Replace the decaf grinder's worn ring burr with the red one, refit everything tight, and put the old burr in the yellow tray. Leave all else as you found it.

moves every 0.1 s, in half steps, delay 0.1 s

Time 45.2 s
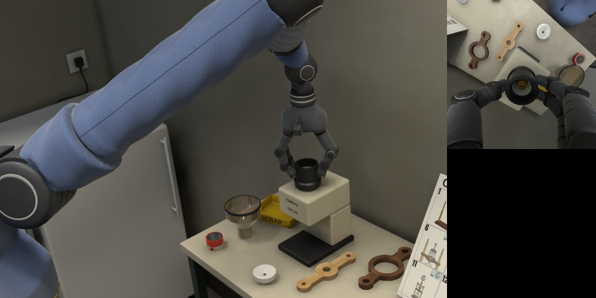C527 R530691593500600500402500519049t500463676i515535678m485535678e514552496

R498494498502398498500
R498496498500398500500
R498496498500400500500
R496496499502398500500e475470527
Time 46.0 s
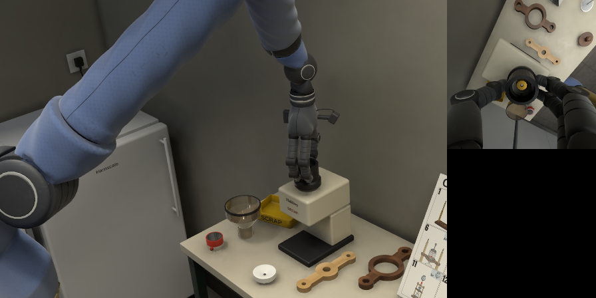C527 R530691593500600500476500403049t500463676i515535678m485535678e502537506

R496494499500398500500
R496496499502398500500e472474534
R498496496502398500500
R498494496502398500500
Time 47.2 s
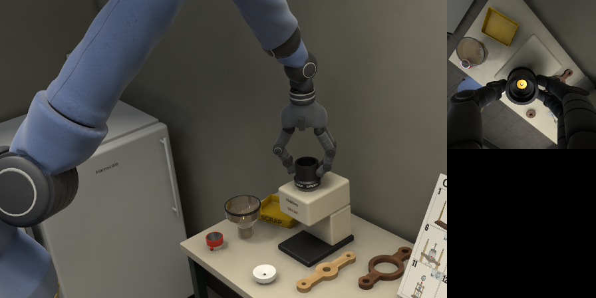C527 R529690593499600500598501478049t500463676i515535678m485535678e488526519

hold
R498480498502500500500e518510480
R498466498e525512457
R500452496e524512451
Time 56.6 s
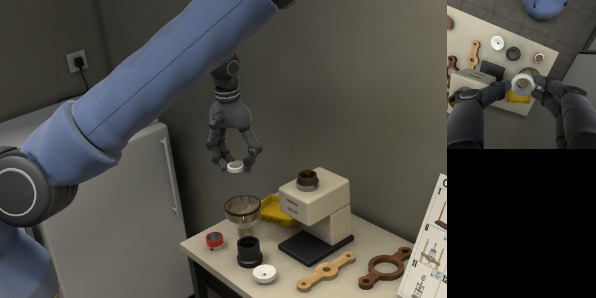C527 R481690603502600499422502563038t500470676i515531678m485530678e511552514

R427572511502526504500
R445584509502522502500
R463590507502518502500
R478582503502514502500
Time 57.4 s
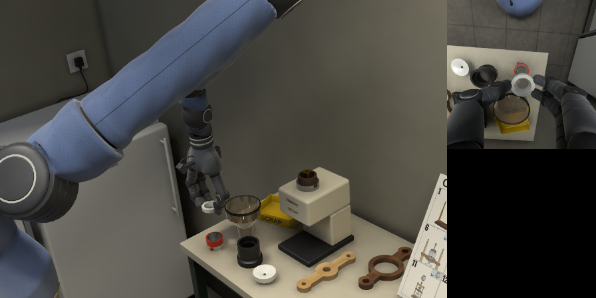C527 R466719606500600499440501580038t500470676i515531678m485530678e513563536

hold
hold
R498516498
R497536494
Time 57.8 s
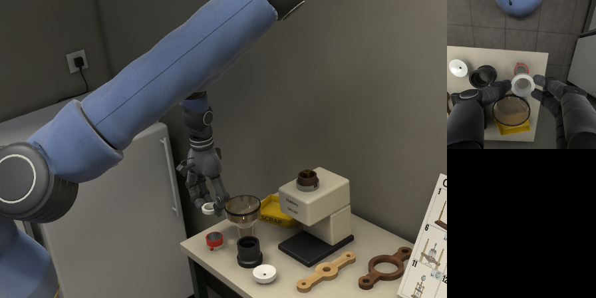C527 R466719606500600500440500580038t500470676i515531678m485530678e513564536

R497550494
R497552494
R497548494
R498542496
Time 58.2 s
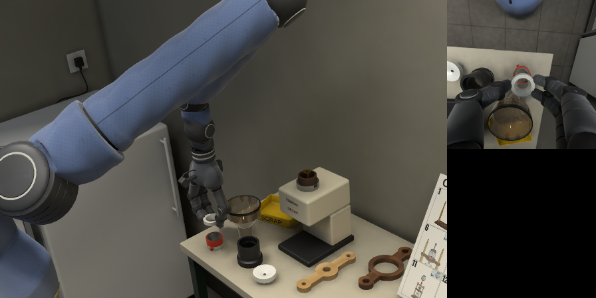C527 R466731605500600500440500580038t500470676i515531678m485530678e514571543

R498536498
R498530498
R498520500
R498514498
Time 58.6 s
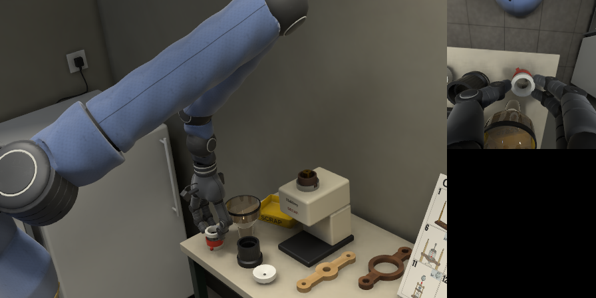C527 R465739605500600500440500580038t500470676i515531678m485530678e514575546

R498506498
hold
hold
Rt500507499i500493499m500495499
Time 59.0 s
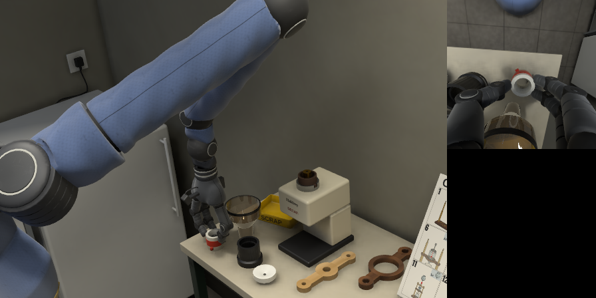C527 R465740605500600500440500580038t500470676i515531678m485530677e515576547

R498498498500502500500t500502500i500498500m500498500
Rt500499500i500501500m500501500
R498494498500502498500t500498500i500502500m500502500
R498472498t500497500i500503500m500504500
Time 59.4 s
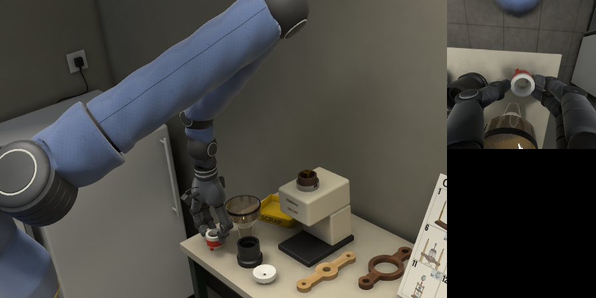C527 R466740605500600500440500580041t500468677i515533678m485531678e515576547

R498446498502498498500t500496500i500504500m500504500
R500418496509490493500t500491500i500508500m500508500
R501400494518480486500i500506500e512462422
R505394491528472478500e517470407
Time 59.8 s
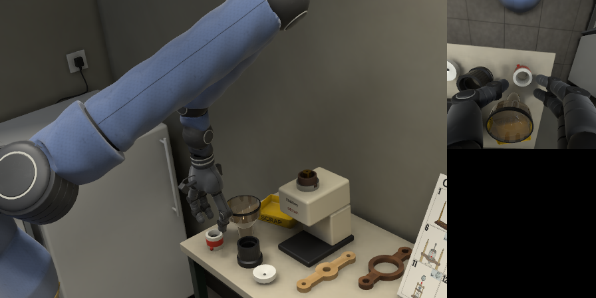C527 R466727605504600505437498577054t500461677i515538678m485537678e514570540

R513398490533468472500m500502500e513472408
R523402489528466466500e509470414
R531404490522464465500e506476417
R539412491510464470500
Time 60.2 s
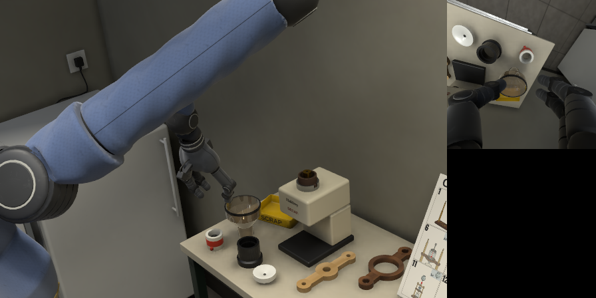C527 R472703604521593531417500556059t500458677i515540678m485540678e517561515

R549420490497464476500
R561430488489464477500
R575438487487464477500
R583446484483462478500
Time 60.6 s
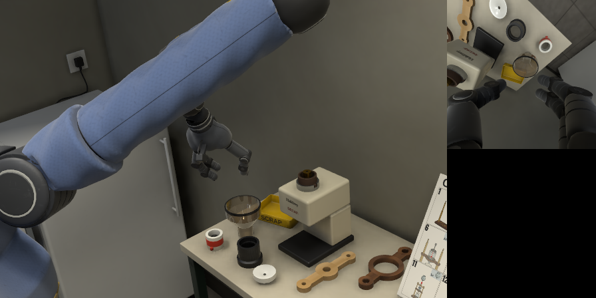C527 R485688601527590533406516531059t500458677i515540678m485540678e519561495

R595458482478462485500
R603468483471460492500
R609482484464462504500
R609490486458464517500
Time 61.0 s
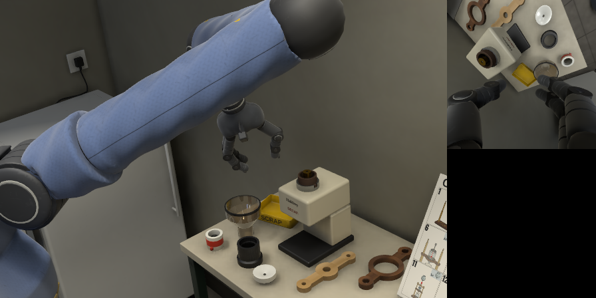C527 R506682597521595522403522498059t500458677i515540678m485540678e521565481

R609498484461466525500
R605504485467470526500
R577510486480480517500
R545510490491490507500
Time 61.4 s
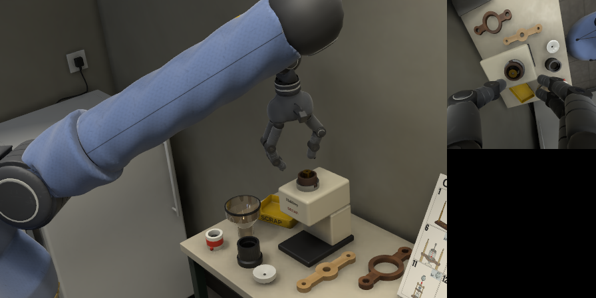C527 R526683594502600503403502475059t500458677i515540678m485540678e520564485

R519512492496496500500
R505512495500498498500
R500508498
hold
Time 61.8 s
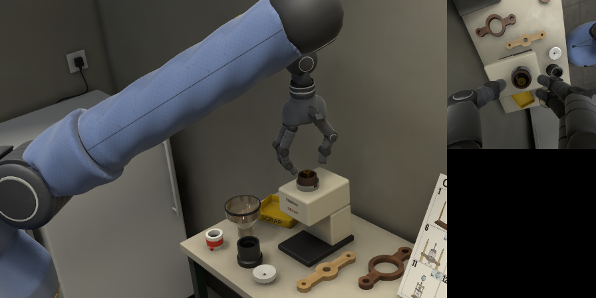C527 R530686592500600500404500471059t500458677i515540678m485540678e521565488

hold
hold
R496510500
R496522500t500504500i500495500m500496500
R498530498t500505500
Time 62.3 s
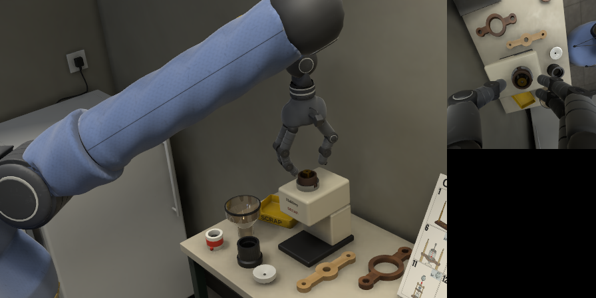C527 R530687593500600500404500472059t500458677i515540678m485540678e521565488

R498526498t500505500i500495500m500495500e506512513
R498520498500500500500t500505500i500494500m500495500e505510511
R496514499t500505500i500494500m500495500
Rt500506500i500494500m500496500
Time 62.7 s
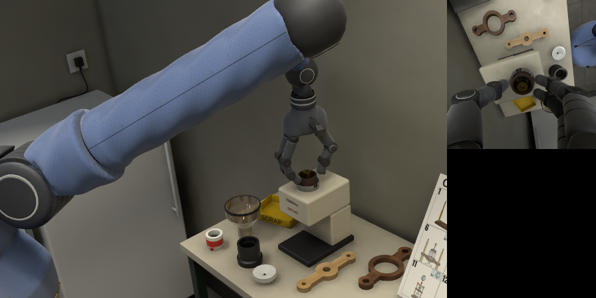C527 R530694593500600500404500472046t500465677i515533678m485534678e522568491

R498500498t500506500i500494500m500496501
Rt500501500i500499500m500496501
Rm500495500
Rt500503499i500497499m500499499
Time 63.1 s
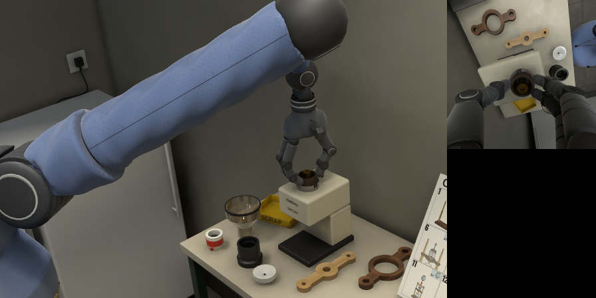C527 R530695593500600500404500472040t500468677i515531679m485530679e523568491

R498498498t500508498i500494499m500497499
Rt500512497i500492498m500494498
Rt500510497
R498494498i500491497m500493498
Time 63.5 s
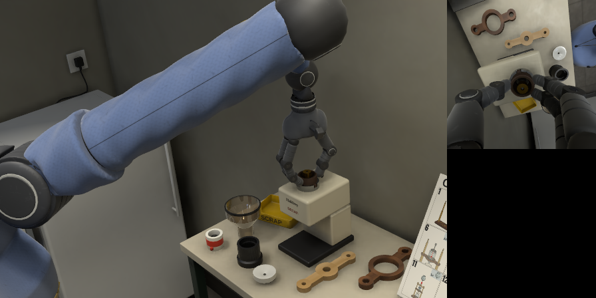C527 R530695593500600500404500472038t500469677i515530679m485530678e523568491

R498482498
R498464498i500491498
R496446497
R496438499t500510497
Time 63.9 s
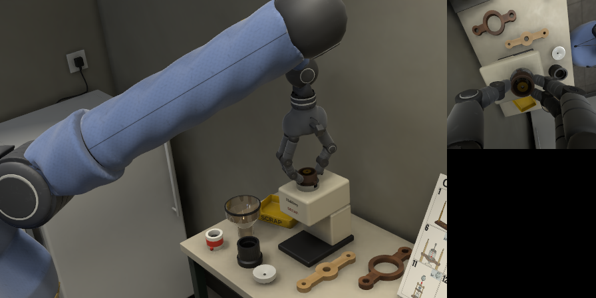C527 R530691593500600500404500472038t500469677i515530678m485529678e521565489

R496448502t500511497i500490498m500492498
R495468507500502500500t500513497m500491498
R492480513500504500500i500489497
R487484526498506500500
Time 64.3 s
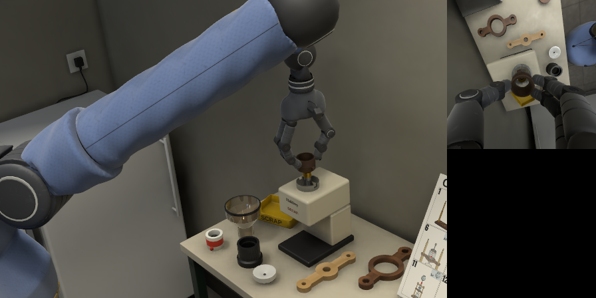C527 R529682594500600500404500472037t500470677i515530678m485529678e519562489

R476486551498512500500t500512496
R463488577500520500500
R455500590502526500500e472468598
R455514592502528500500e469470605
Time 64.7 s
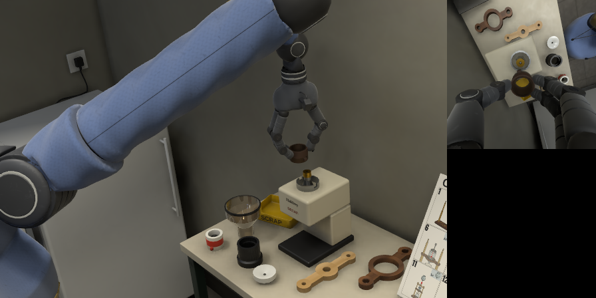C527 R525680604500600499402500481037t500470677i515530678m485529678e517558501

R458532586502532500500
R465554577502534500500
R472574562502534502500
R478586549502534502500
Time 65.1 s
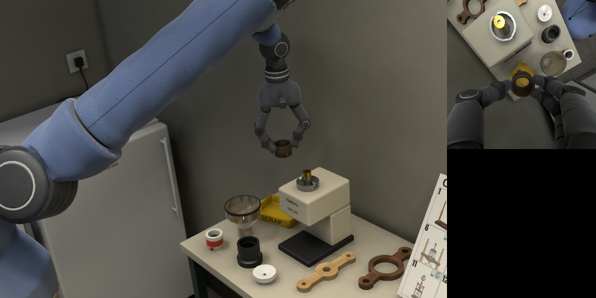C527 R516690626500600498400501507037t500470676i515530678m485529678e512558527

R482594534504534500500
R485598524504532500500
R490600515504528500500
R495598509502524500500
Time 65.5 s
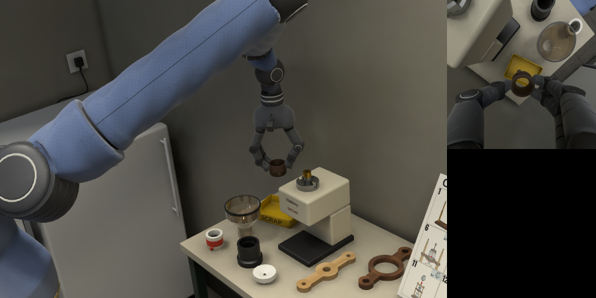C527 R513708633500600499404500528037t500470676i515530678m485529678e514566537

R496584502502518500500
R498564498504512500500
R500532496504506500500
R500506496
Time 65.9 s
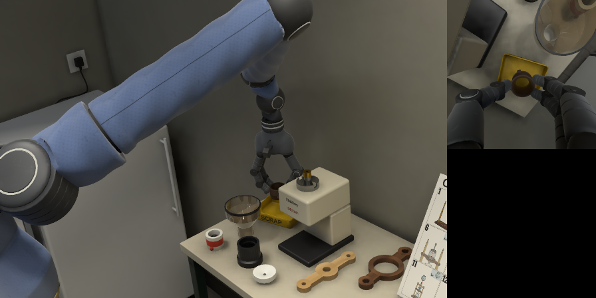C527 R512729634500600499409500542037t500470676i515530678m485529678e517578544

R498496498
hold
R498498498
R500512498
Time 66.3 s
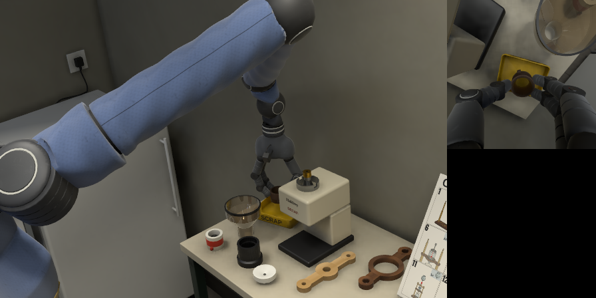C527 R512729634500600500409500542037t500470676i515530678m485529678e517578544

R498530498
R498542498
R498546498
R498538498
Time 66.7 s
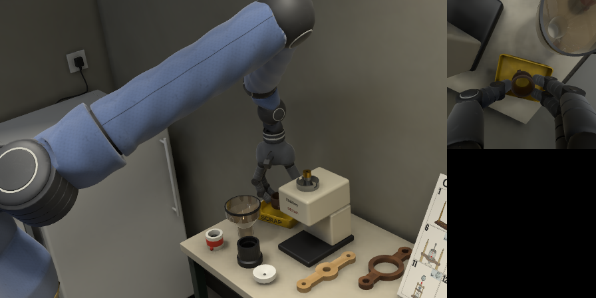C527 R513737634500600500409500542037t500470676i515530678m485529678e517582548

R498526498
R498510498
hold
hold
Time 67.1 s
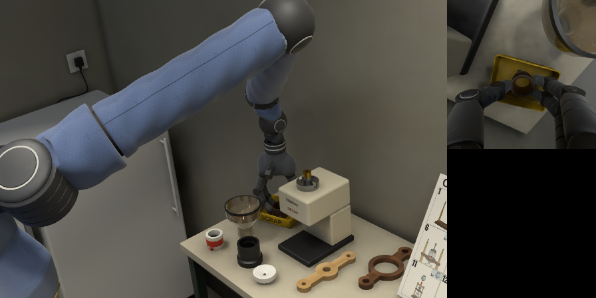C527 R512742634500600500409500542037t500470676i515530678m485529678e517584549

hold
R498498498500502500500t500507499i500494499m500495499
R498496498t500501500i500499500m500499500
R498496498500502500500t500499500i500501500m500501500
